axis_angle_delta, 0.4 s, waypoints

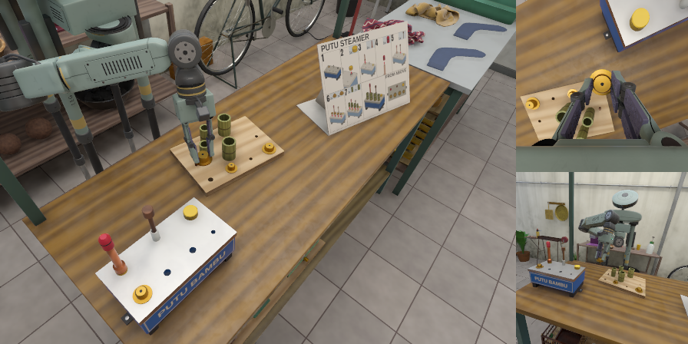R 669 -67 190, 26 -12 -96, -42 -91 0, 30. Base. Camera 1125 -448 781, -39 54 -75, 76 65 7

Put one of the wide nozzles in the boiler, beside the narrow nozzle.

position: 6.6 -10.7 8.0; rotation: -0.03 -0.01 -1.00 10.9; gripper: 2.4
base: 0.0 0.0 0.0
